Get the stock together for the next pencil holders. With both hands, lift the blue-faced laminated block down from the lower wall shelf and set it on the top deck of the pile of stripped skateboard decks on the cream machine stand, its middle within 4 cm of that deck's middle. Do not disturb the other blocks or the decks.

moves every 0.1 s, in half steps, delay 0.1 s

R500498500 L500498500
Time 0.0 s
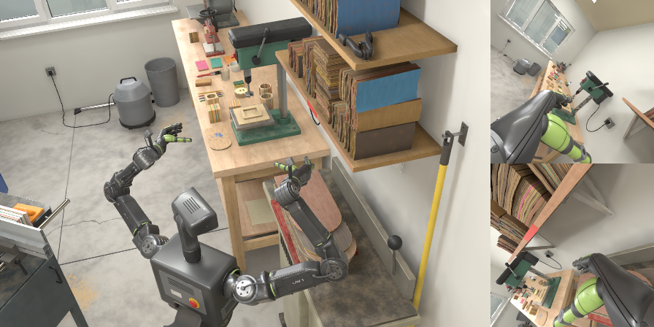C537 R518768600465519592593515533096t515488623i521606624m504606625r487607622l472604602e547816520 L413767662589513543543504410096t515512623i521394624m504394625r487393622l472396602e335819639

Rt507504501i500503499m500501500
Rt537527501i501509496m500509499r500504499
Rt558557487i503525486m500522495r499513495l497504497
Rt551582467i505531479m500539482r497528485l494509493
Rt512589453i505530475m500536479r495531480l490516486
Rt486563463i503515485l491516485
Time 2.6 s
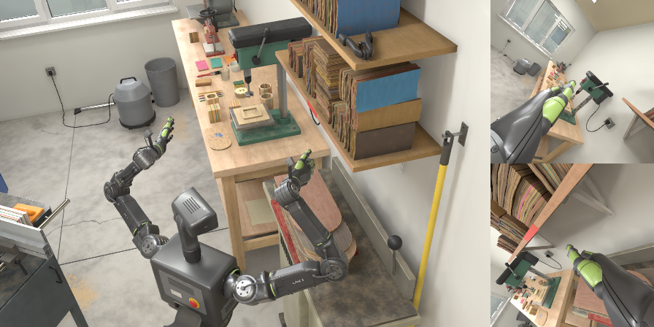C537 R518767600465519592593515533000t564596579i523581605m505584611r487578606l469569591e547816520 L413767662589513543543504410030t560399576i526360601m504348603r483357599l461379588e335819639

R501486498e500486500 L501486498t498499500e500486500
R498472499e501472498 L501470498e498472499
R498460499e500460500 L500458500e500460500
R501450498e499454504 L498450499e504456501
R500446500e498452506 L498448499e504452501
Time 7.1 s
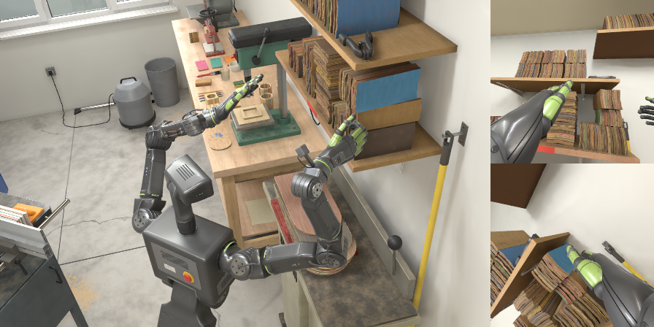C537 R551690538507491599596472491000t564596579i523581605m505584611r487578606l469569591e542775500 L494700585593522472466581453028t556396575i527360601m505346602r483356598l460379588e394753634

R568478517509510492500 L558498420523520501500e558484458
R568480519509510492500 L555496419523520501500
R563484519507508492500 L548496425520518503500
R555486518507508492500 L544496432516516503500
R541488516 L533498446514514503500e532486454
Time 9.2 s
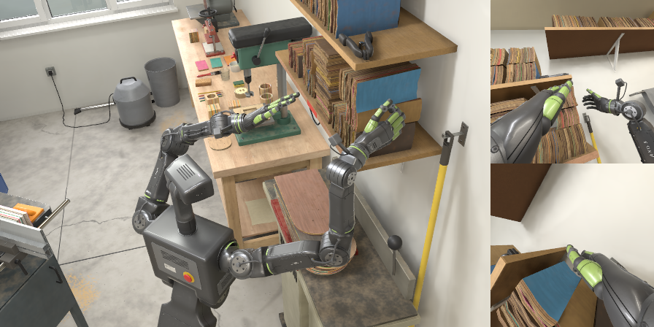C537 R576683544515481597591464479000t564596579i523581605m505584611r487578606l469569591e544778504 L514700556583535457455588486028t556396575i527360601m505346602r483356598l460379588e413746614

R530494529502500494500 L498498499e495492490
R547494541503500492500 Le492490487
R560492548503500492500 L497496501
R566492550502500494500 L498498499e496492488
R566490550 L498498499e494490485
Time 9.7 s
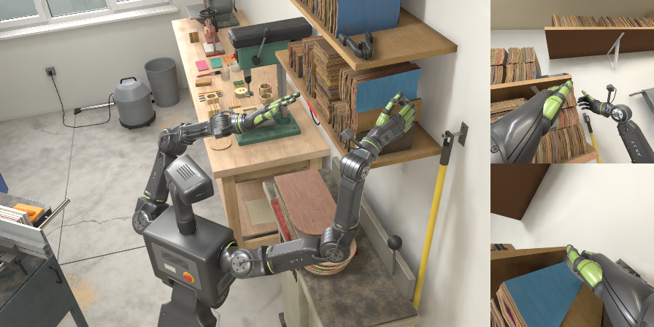C537 R587681552514479597589459478000t564596579i523581605m505584611r487578606l469569591e545778509 L514700556583535458455588486028t556396575i527360601m505346602r483356598l460379588e411745613

R568490542 L496498499e496492486
R564490536 L496498499e498492487
R552494539 L497496497500498500500e498492487
R537494542 L499496497e500492487
R516494546503502499500 Le500494487
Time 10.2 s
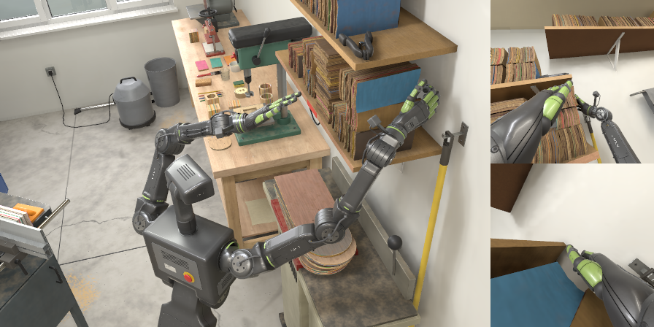C537 R606680565513478597588458479000t564596579i523581605m505584611r487578606l469569591e541768520 L515700556583535458455588486028t556396575i527360601m505346602r483356598l460379588e409742610

R497492541503502497500 L498498499
R487490532501500496500 L498498499e500496487
R485488520501500496500 L499498497e496492486
R484490505 L497498497e498492487
R485496499501500498500 L497498497e499494489
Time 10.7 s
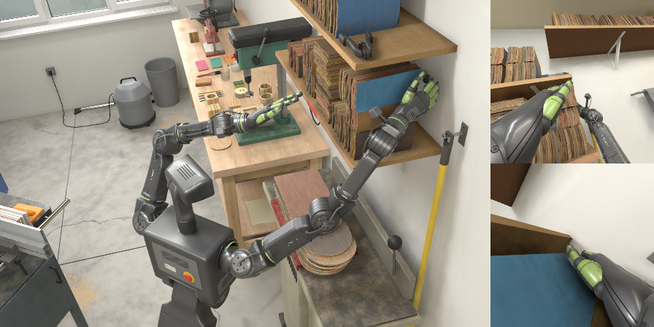C537 R607678575513477596587456478000t564596579i523581605m505584611r487578606l469569591e538764526 L516700556584536458455588486028t556396575i527360601m505346602r483356598l460379588e408741608

R487498496 L499498497e500496487
R489498496 Le500496487
R488496498498498499500 L498498499
R488494498497496501500 L498496499e501496490
R486490497497496501500
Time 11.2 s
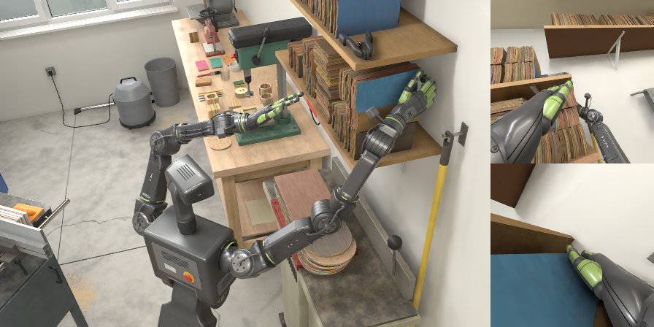C537 R605678574512477597587456479000t564596579i523581605m505584611r487578606l469569591e539766526 L517699555584536458455588486028t556396575i527360601m505346602r483356598l460379588e406739605

R486490497497496501500 L496498499
R486490497499498504500 L498498499
R484490497499500504500
R484490499i500499500 L498498499
R482492498497498501500i500498500
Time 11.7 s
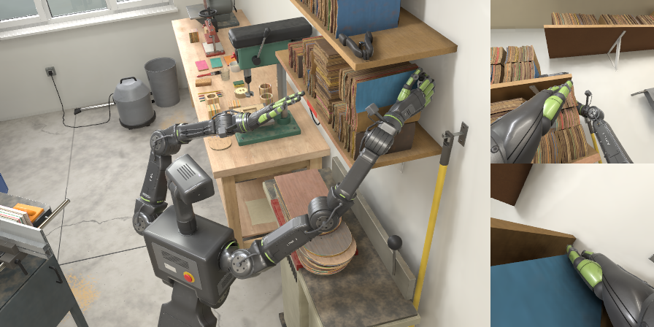C537 R604676574510479597589458482000t564596579i523582605m505584611r487578606l469569591e537762526 L518699556584536458455588486028t556396575i527360601m505346602r483356598l460379588e407739605

R482494498497496501500 L495496496500498500500
R482494498497496501500 L495496496
R480492497497498501500i501496499
R480492497497498501500 L496498501
R479494499497498501500 L496498501
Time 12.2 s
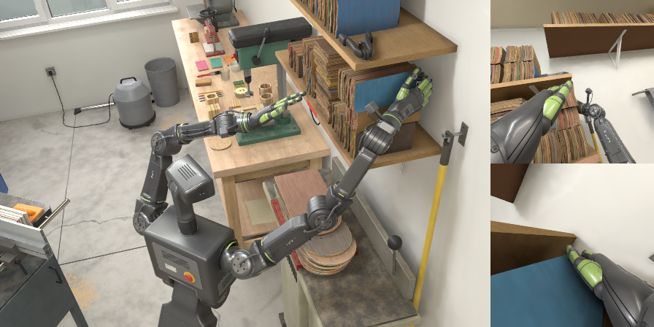C537 R602676574508482598590460485000t564596579i523583605m505584611r487578606l469569591e536760525 L519699555584536459455588485028t556396575i527360601m505346602r483356598l460379588e407739604

R482494498497498501500i500495499 L494498498
R482494496498498499500 L495496496
R482494496498496499500 L497496497
R482496496
R482496496498498499500 L496498499
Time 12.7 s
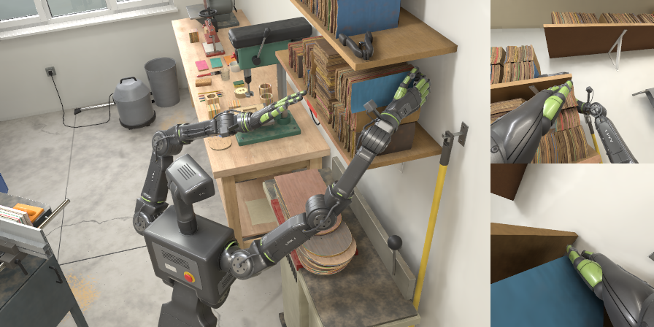C537 R600676574506484599592461488000t564596579i523581605m505584611r487578606l469569591e535759525 L519699555584536459455588485028t556396575i527360601m505346602r483356598l460379588e408739604

R484496497498496499500 L496498499
R482496496i501496499 L496498499
R482496496501498498500 L496498499
R484494497499498497500 L496498499
R482494496499496497500
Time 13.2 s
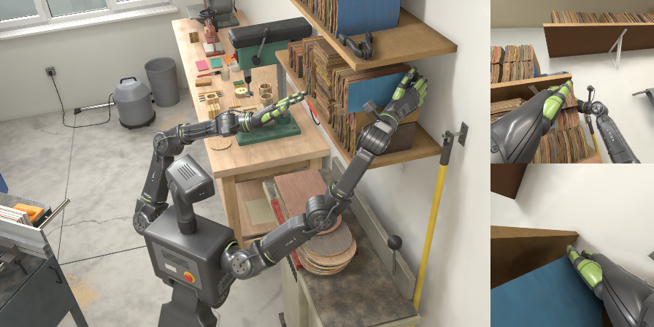C537 R598676573503485599592462491000t564596579i524581605m505584611r487578606l469569591e535759524 L520699555584536459455588485028t556396575i527360601m505346602r483356598l460379588e409739603

R480496496i500496499 L494496498
R482496496499498497500
R485494495498498499500i499496499 L497498497
R483494494498496499500 L497498497
R482496496 L496498499500498500500
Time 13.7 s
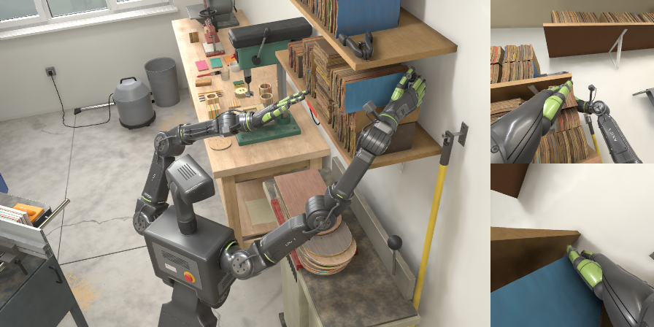C537 R596676572501487599592461494000t564596579i524580605m505584611r487578606l469569591e534759523 L521698555584536459455588485028t556396575i527360601m505346602r483356598l460379588e410740603

R484496497499498497500 L496498499
R484496497499498497500
R484496497501496498500 L496498499
R484496497501496498500i500497500 L496496499
R484496497499498497500
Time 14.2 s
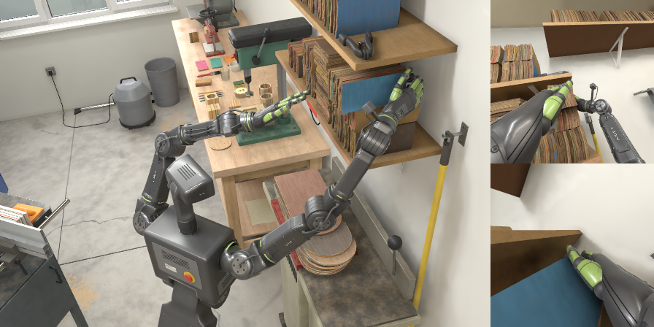C537 R594676571497487599592461498000t564596579i523580605m505584611r487578606l469569591e534758523 L522698555584536460455588485028t556396575i527360601m505346602r483356598l460379588e411740603

R483496494498498499500 L494496498
R482496496498496499500 L494498498
R482496496499496497500i501496499 L496498499
R484496497
R485496495499498496500 L497498497
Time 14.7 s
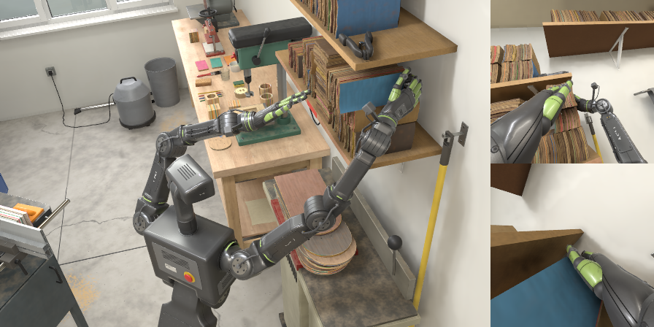C537 R592676571494489599592460501000t564596579i523580605m505584611r487578606l469569591e534758522 L522698555584536460455588485028t556396575i527360601m505346602r483356598l460379588e412740602

R485496495 L497498497
R483496494499496497500 L496498499
R484496497i500497499 L496498499
R482496496501496498500
R482496496500498500500 L496498499
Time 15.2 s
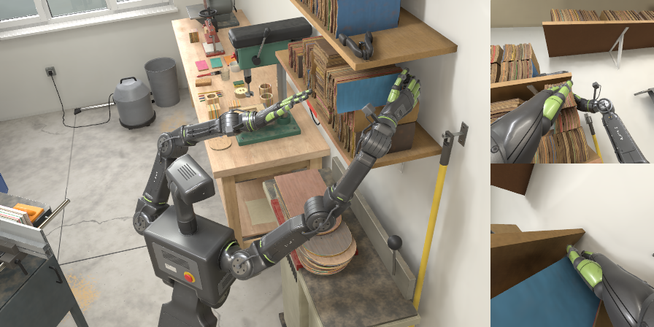C537 R591676570492490599591459504000t564596579i523580605m505584611r487578606l469569591e534758521 L523698555584536460455588485028t556396575i527360601m505346602r483356598l460379588e413741602

R482494496499500504500
R482494496497500503500 L496498499
R482494496497498501500i500498500 L496496499e503498484
R484496497 Le501496484
R485496495501498498500 L495496496
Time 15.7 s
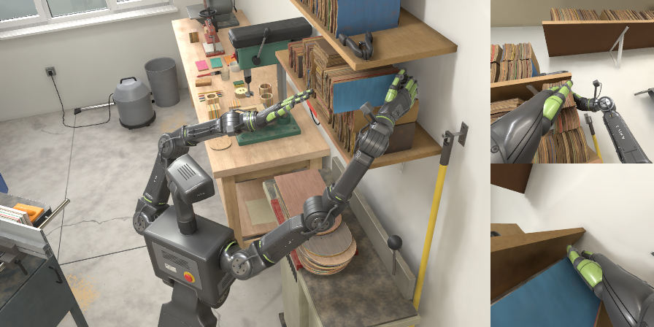C537 R588676569490491599592462506000t564596579i523580604m505584611r487578606l469569591e533757521 L524698555584536460455588485028t556396575i527360601m505346602r483356598l460379588e413740601

R487498496499496496500 L496498499500498500500
R488498498 L498498499
R486496497500498500500i500499500
R487496496499498502500 L496498499
R485496495499500504500 L496498499
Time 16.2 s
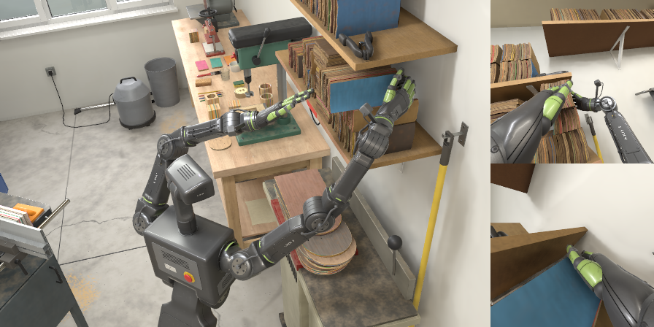C537 R586676569488492599592461508000t564596579i523580605m505584611r487578606l469569591e533757520 L524697555584536460455588485028t556396575i527360601m505346602r483356598l460379588e413740599

R484496497497500503500
hold
R492496499500500500500 L494498498
hold
hold
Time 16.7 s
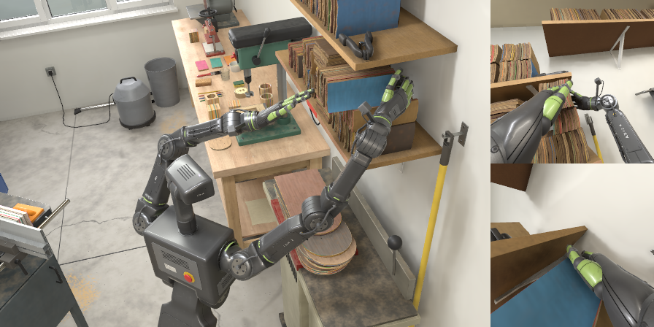C537 R585675568487493599593463509000t564596579i523580605m505584611r487578606l469569591e532756520 L525697554584536460455588485028t556396575i527360601m505346602r483356598l460379588e414740599

Ri500500499
hold
R494500498i500501500
hold
R496500499
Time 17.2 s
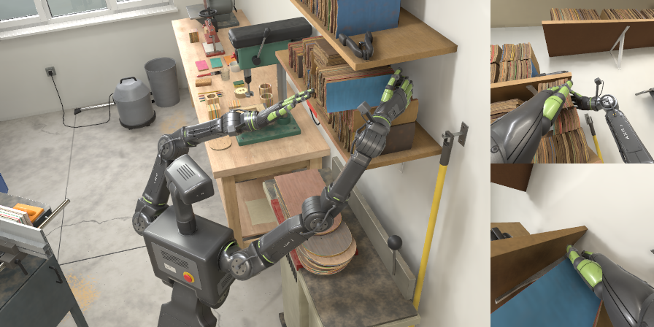C537 R585676568488493599593463509000t564596579i523580604m505584611r487578606l469569591e532756520 L525697555584536460455588484028t556396575i527360601m505346602r483356598l460379588e414741599

hold
hold
Rt501499500l499498501
Rt504493499l500494503
Rt503493498l502494503
Rt502492498l503495503
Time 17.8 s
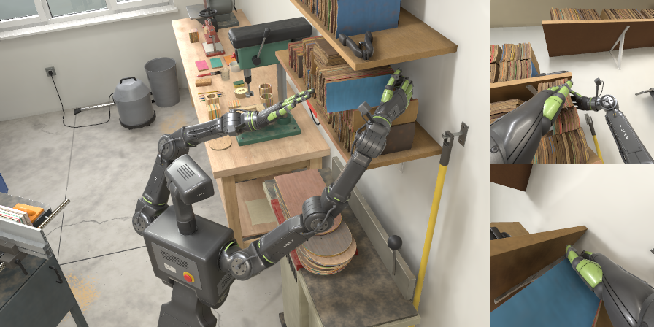C537 R585676568488493599593463509000t566593579i523580605m505584611r487578606l468566593e533757520 L525697555584536460455588484028t556396575i527360601m505346602r483356598l460379588e414741599

Rt496496496l500509503
Rt491499496l498512503
Rt488501496l497513502
Rt491501497l497513501
Rl497513500
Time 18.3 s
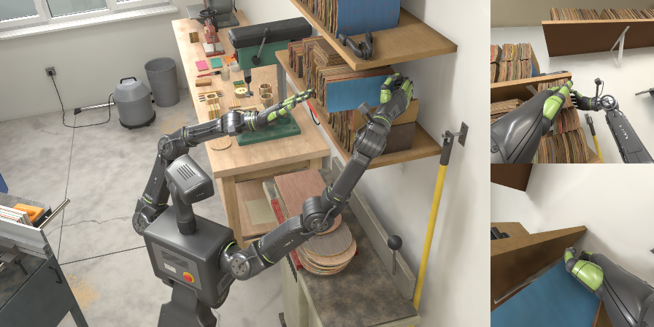C537 R585676568488493599593463509000t556589574i523580605m505584611r487578606l468576597e533757520 L525697554584536460455588485028t556396575i527360601m505346602r483356598l460379588e414741599

Rl498514499
Rl498514497
Rl498511498
Rl499508499
Rl499506500
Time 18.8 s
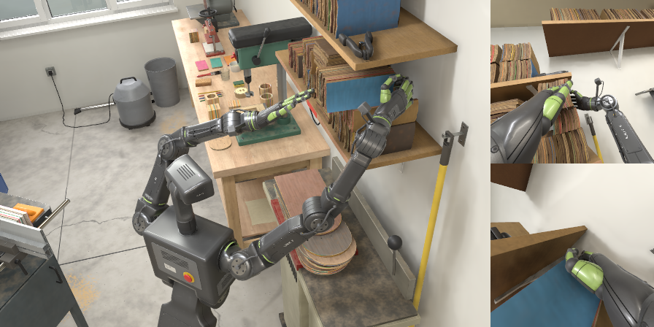C537 R585676568488493599593463509000t553589572i523580605m505584611r487578606l465597595e533757520 L525697554584536460455588485028t556396575i527360601m505346602r483356598l460379588e414741599

Rl499505500
Rl499505499
Rl499505499
Rl499505499
Rl499505499
Rl499505499
Rl499505498
R497494503499504502500l499505498 L499496504500498500500
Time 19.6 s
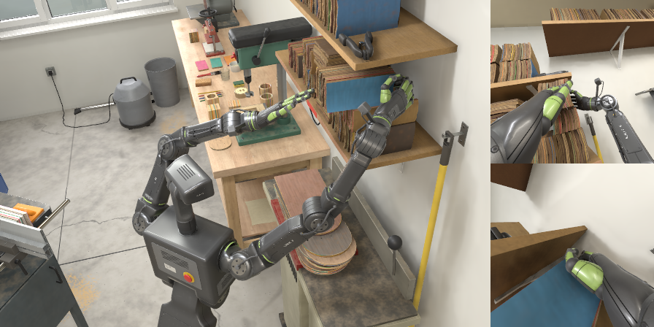C537 R585676568488493599593463509000t553589572i523580605m505584611r487578606l462610594e533757520 L525697555584536460455588485028t556396575i527360601m505346602r483356598l460379588e414741599

R502490513498510506500l499505497 L507494511500496500500
R500486519496516507500l499505497 L511490516500494500500
R493486521496518507500l499505497 L513488519501494498500
R487488515498514506500l499504497 L510492514501496498500
R481494506l499504496 L506496506
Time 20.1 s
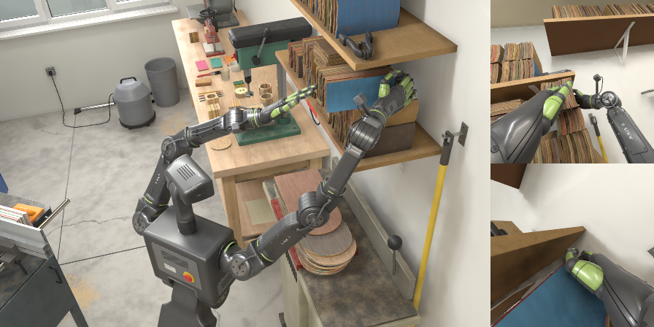C537 R586674572498495600595468500000t553589572i523580605m505584611r487578606l461618589e529753522 L528695558586536464456588483028t556396575i527360601m505346602r483356598l460379588e418742598

R476496502t501499501l500503497 L503498499
R474498502498500499500t501498501 L501498498
R472496503l500501499 L500498500
R467494504 L499500502
R462492506t497500500 L500502500e509500486
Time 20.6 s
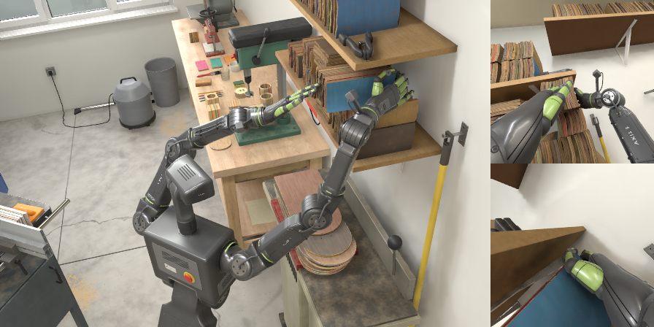C537 R583674572502496600595470497000t555588573i523584605m505584611r487578606l460622585e532756522 L530695559586535464457588483028t556396575i527360601m505346602r483355597l460379588e420743597

R457488509t495501500 L502504501m499500500r498501501e510502484
R453486509t493502500 L503506499
R448484510t491502500 L503512497r497502502
R448480510t490502499 L502512494r498502503
R451474507 L499508489m498505506r498505507
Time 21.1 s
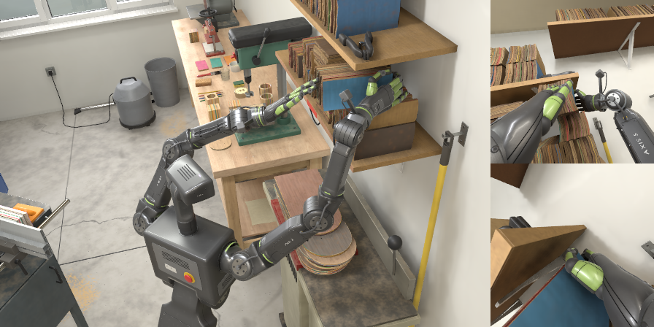C537 R579674572502496600596472497000t554589573i522592606m505588612r486582606l460623585e533757521 L531693560589531466461590482030t556396575i527360601m505343597r482352592l460379588e418742595

R449468502 L491506484m499506507
R444466496 L483506482m499507508
R444468496 L483508482r499508510
R453472497 Lr498508510
Rt509493509l501501500 L500518487m499506507r498509510
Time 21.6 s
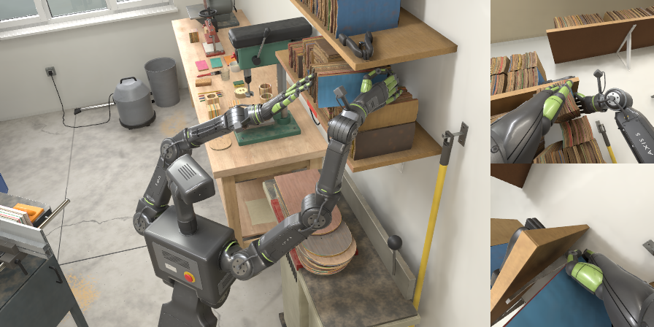C537 R575671573502496600596473497000t546590571i521593606m505588612r486582606l460622585e531755521 L528690560590530469464592485030t555396575i527360601m504343597r483351593l460379588e416740594

R466480501t513488514
Rt516484517 Lm500506508r498509509
R461480504t514482516 L504522487m500507508r498509510
R454478504t511485513 Lm501508509
R454476504t505491510 L505522485m500510511r498510511
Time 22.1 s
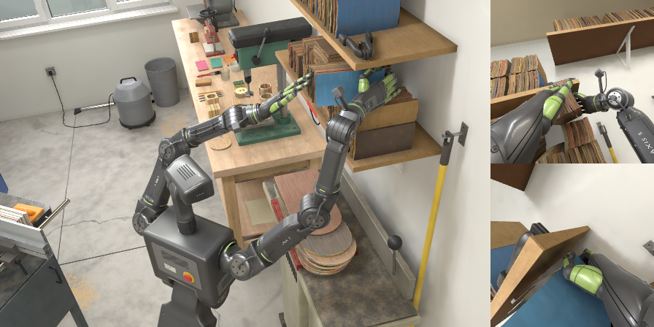C537 R574670572501495600596473497000t554582581i522593607m505588612r486582607l461624585e530754521 L527689560591529470466593486030t555396575i527359601m504344598r482352593l460379588e416740594

R454470506 L505520485m501509511
R453470503 L504520482r499511512
Lm501511512r499512512
hold
R457478502 L507526485481510525500r498512512
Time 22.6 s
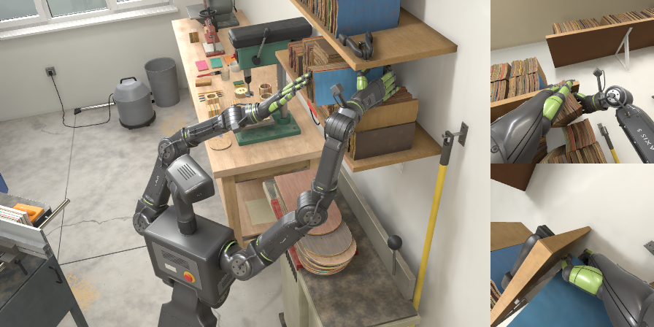C537 R573669572501495600596473498000t556579586i522593607m504589612r486583607l461623585e528752521 L527688560591528471467594488029t555396575i527359601m505345601r483353595l460379588e415740594

Lm499509509r497512512
Lr496512512
Lr495512512
Lm497509508e533514496
Lr494512512e527510490
